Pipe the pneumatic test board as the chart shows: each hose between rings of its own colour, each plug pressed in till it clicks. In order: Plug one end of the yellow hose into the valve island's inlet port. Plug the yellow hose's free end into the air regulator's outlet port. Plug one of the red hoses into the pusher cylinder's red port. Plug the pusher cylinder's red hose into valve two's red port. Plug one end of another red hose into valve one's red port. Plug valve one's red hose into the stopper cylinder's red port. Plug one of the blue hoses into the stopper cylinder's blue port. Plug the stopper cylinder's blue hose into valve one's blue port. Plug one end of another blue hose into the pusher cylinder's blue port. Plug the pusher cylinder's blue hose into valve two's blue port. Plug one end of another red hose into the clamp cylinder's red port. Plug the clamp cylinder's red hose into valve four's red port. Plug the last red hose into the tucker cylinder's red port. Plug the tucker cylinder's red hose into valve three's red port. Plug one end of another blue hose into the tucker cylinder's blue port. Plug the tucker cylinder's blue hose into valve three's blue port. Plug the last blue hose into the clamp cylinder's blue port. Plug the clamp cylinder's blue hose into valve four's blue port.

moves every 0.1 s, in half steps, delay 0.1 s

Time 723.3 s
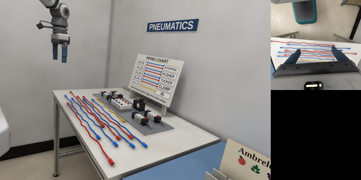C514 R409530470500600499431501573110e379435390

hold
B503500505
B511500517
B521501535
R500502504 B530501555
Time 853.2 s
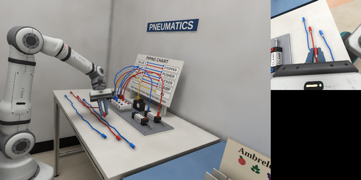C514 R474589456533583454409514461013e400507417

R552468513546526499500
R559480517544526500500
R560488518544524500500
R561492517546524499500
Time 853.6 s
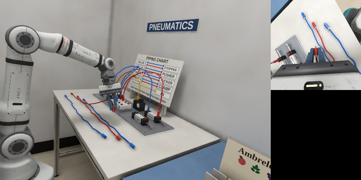C514 R485584459526594478404524487013e400507414

R561492517546526499500
R563492516546526499500
R563492516546526499500
R560490516546526499500
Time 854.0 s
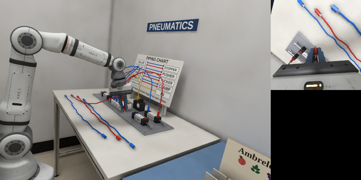C514 R499582463526596506404525514013e403507414

R560492516544526500500
R563492516544526500500
R563492516546526499500
R561496517546524499500
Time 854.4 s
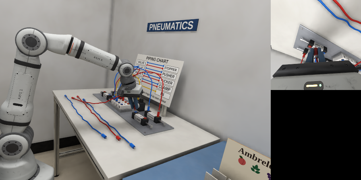C514 R510581466529591529409517537013e409508414

R558502519543524498500
R546518524537522499500
R531534526530516499500
R520536523516508500500
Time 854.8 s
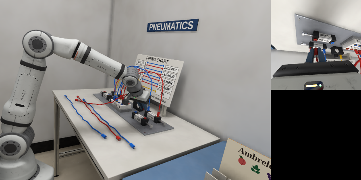C514 R523582470537578550417504556013e415509414

R512528516
R505516509
hold
hold
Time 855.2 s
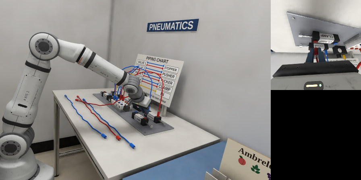C514 R526588474539574554419500559013e420511416

R498498501
hold
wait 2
R500500500
hold
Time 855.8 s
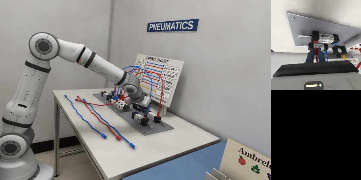C514 R526588474539575554419500559013e420511416

hold
hold
hold
hold
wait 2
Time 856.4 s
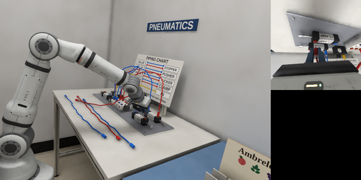C514 R526588474539575554419500559013e420511416

hold
hold
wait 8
R500508500502502499500
R502516499
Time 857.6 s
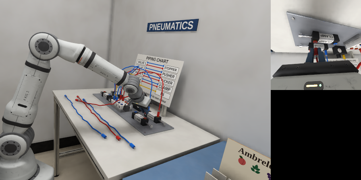C514 R526588474539574554419500559013e420511416

R502516499500500500500
R499514498
R497514499
R500516500
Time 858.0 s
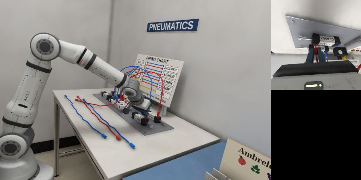C514 R526591474540574554420500560013e421511416

R501520502
R501526502
R501532502
R503536501
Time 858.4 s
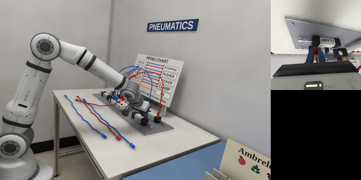C514 R526593473541573555420500560013e421511416

R503532501
R501526502
R501518502
R501512502
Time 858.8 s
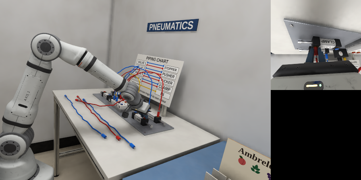C514 R526594474541572556420500560013e422511416

R501504502
R501500502
hold
hold
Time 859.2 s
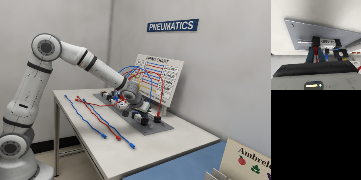C514 R526594474540574554420500560013e422511416

hold
hold
R501500502500500500510
R501500502500500500507
hold
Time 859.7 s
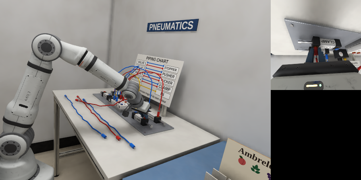C514 R526594474540574554420500560013e422511417

hold
R498496497
R489486486
R477476472499502503500
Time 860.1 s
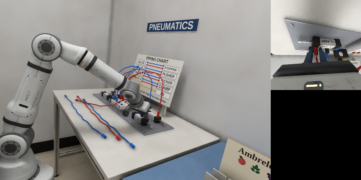C514 R525594473540574554420500560020e422511416

R457464458497508511500
R435458457494514522500
R408472485494522534500
R387490520492526542500
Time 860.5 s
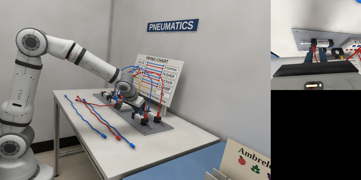C514 R514586465535580549425492566020e411508413

R378498542489528544500
R378500544490530546500
R379502546490530546500
R378502549490528546500
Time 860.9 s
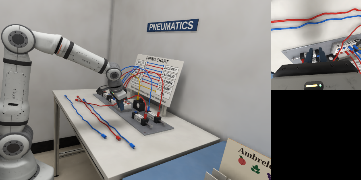C514 R488586474517591538447476581020e399507411

R379502555491528545500
R382500560492528546500
R388500566491528547500
R392500573491528547500
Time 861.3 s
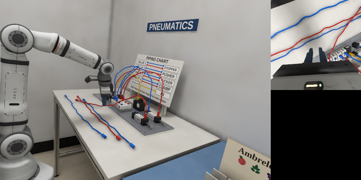C514 R463586486495595530475469592020e396507410

R394500581491528547500
R401500588491528545500
R411500597491528545500
R419498603492528546500
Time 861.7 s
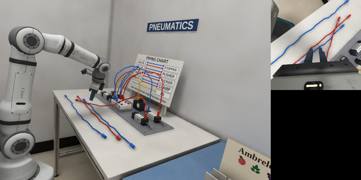C514 R444586501473592527501472596020e401507417

R425498609492530546500
R429500612492530546500
R432502612492528546500
R437510607491528545500
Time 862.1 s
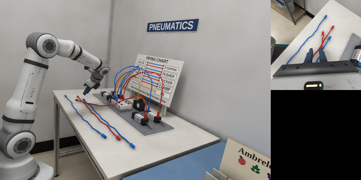C514 R427586527448580531533486593020e408511432

R456530575494524536500
R477548539496518528500
R490546515
R496538505500504504500
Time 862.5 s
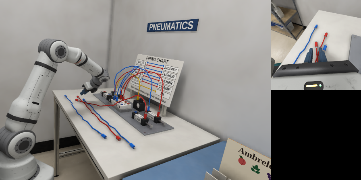C514 R419593540436568536549500587020e414516444

R500520500
hold
hold
hold
R486504508
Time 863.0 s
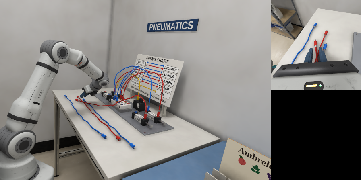C514 R419597541436567537550500587020e415517446

R470512516499500498500
R458520523498498497500
R454522525498498497500
R463526520498498497500
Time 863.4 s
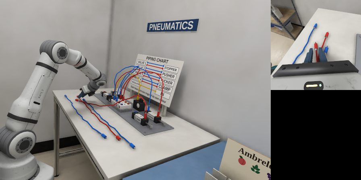C514 R413599544436568536549500587020e413518448

R475528512
R486526508
R491520505
R496510500
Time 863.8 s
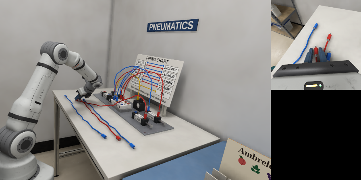C514 R408604547437570535548500588020e412519452

hold
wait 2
R500500500500500500480
hold
hold
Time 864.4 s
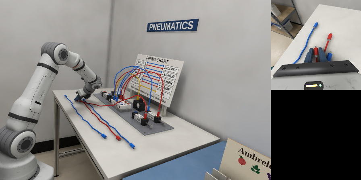C514 R407606547437570535548500588020e412519452

hold
hold
hold
R502486499
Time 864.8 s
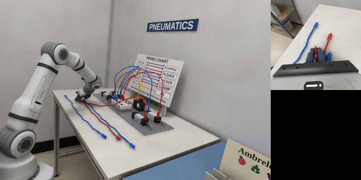C514 R407606547437570535548500588013e412519452

R508462498501500497500
R519438493501494486500
R535426489501482469500
R544422488501476458500
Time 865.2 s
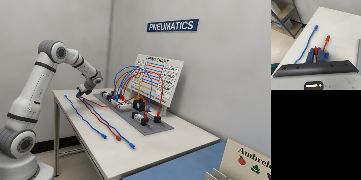C514 R410597546441574533545496589013e411517449

R548422488503476454500
R550420487503476454500
R551422488502476452500
R549422489502476452500
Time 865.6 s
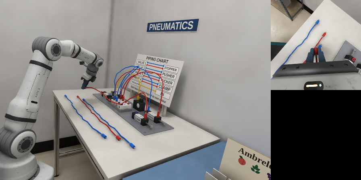C514 R421580544464590525524483595013e407515444

R548422488500476453500
R550420487501476455500
R550422487503476454500
R550422487502476452500
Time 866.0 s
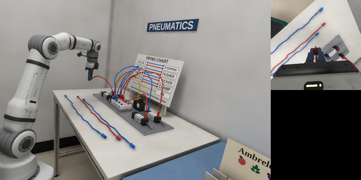C514 R432563541492597522499478598013e405513441

R548422488502476452500
R549420489503476454500
R550420487503476454500
R551422488502476452500
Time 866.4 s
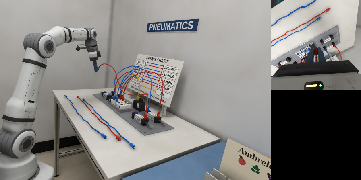C514 R443545538522594525474481595013e402512438

R553422487502476452500
R557428483502476452500
R564436479503476454500
R576466471502482464500
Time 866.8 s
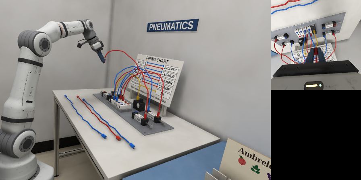C514 R454529535548582532452493587013e400510432

R587514463501490478500
R585558459
R567588460
R551608465
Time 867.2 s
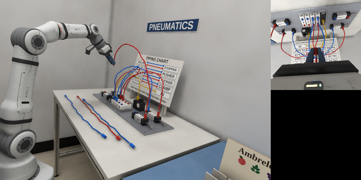C514 R472534526556575537445500584013e400508423

R545614466
R545612466
R545614466
R550612478
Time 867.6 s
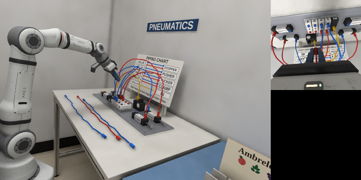C514 R482559519556575537445500584013e400508419

R557604499
R561588517
R555566526
R540542525
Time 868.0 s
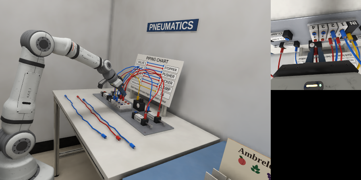C514 R494580519555575536445500584013e406509426

R528528520
R517516513
R508506505
hold
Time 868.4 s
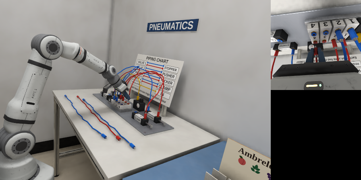C514 R500586523555575536445500584013e412512432

hold
hold
R500506500501500497500
R501512502502500496500
R501514502
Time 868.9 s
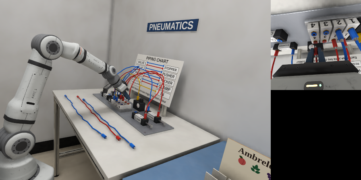C514 R500586523556575536445500584013e412512433

R500512500
R500512500
R500514500
R502520499
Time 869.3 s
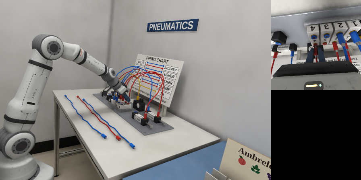C514 R500589523557574537445500584013e413512433

R502528499
R500532500
R502536499
hold
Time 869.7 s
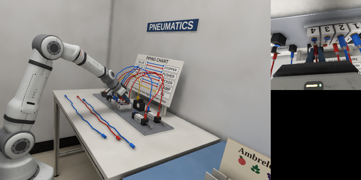C514 R500591523558572539445499583013e413512434

hold
R502518499
R502510499496502505500
R500504500
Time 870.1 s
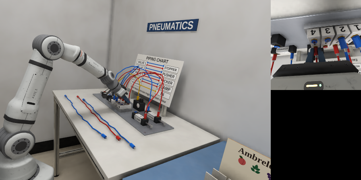C514 R500592523558572539445499583013e413512434

R500498500
hold
hold
hold
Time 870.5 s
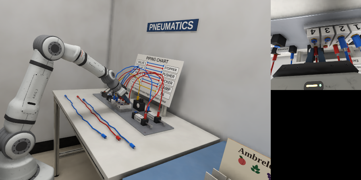C514 R500592523557573537446500584013e413513434

hold
hold
R500496500
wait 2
R500496500500500500510
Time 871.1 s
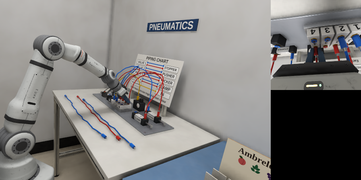C514 R500592523557574537446500584013e414513434

R500496500500500500507
hold
hold
hold
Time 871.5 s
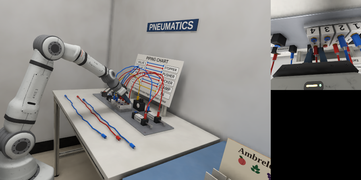C514 R500592523557574537446500584020e414512434

hold
R494494494
R480484486
R462472476502504503500
R451466468504510514500
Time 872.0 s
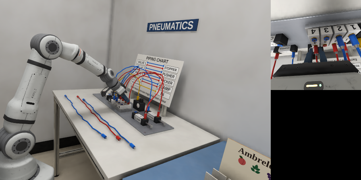C514 R498590522557574537446500584020e412512432

R440468477504516526500
R429480498504522535500
R423492520507528540500
R425498530508528542500
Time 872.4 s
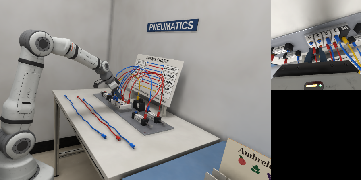C514 R486584518548581533457489589020e406509426

R425502535508528542500
R425504537507528543500
R425504537507528543500
R425504537508526542500
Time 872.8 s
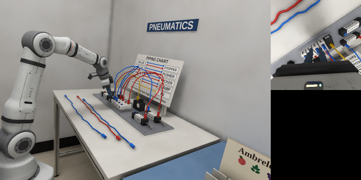C514 R469584525529591530483474595020e406510429

R425502537508526542500
R426502539508528542500
R427502538508528542500
R426502536508528542500
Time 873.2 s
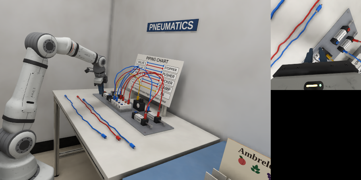C514 R453584534508594532512467594020e406511433

R426502536508528542500
R426502536508528542500
R426502536508528542500
R425502537508526542500
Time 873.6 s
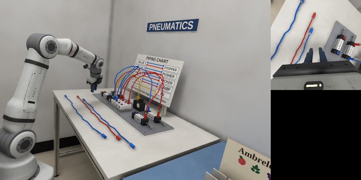C514 R435585543485590540545470584020e406512436

R427502538507526540500
R427502538507528540500
R426504536508528542500
R430510534510528541500
